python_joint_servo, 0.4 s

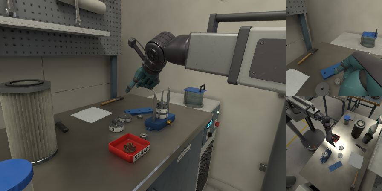R joints 4 93 76 -30 -49 94, 769 -102 182, 61 19 -77, 29 -96 0, 40, tips 14 7 122, 16 88 122, 6 36 87, -9 31 79, -18 32 70. Torso joints 694. Base. Camera 330 341 319, 64 -72 -26, -74 -67 4
arm.servo_j([0.067, 1.628, 0.076, -0.528, -0.859, 1.637])
arm.gripper.move(0.040)
arm.move_thumb(0.014, 0.007, 0.122)
arm.move_index(0.016, 0.088, 0.122)
arm.move_middle(0.006, 0.036, 0.087)
arm.move_ring(-0.009, 0.031, 0.079)
arm.move_little(-0.018, 0.032, 0.070)
torso.move(0.694)
base.move(0.000, 0.000, 0.000)

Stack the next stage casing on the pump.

arm.servo_j([0.021, 1.462, 0.090, -0.654, -0.747, 1.822])
arm.move_thumb(0.015, 0.006, 0.122)
arm.move_middle(0.006, 0.036, 0.086)
arm.move_ring(-0.009, 0.031, 0.078)
arm.move_little(-0.018, 0.033, 0.071)
